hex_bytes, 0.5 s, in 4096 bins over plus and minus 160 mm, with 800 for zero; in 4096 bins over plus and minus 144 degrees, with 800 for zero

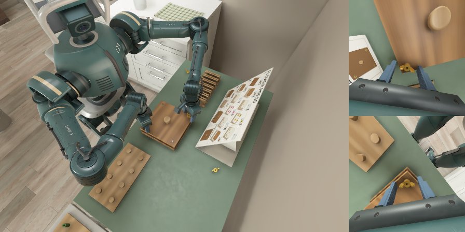R -152 768 417, 0 100 0, -50 0 87, 54. L 67 768 474, 0 100 0, -50 0 87, 54. Base. Camera 1680, -1 85 52, 100 1 0

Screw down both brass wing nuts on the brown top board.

8067FD7F98018024AB81E8018008008007FD4AF814800800800
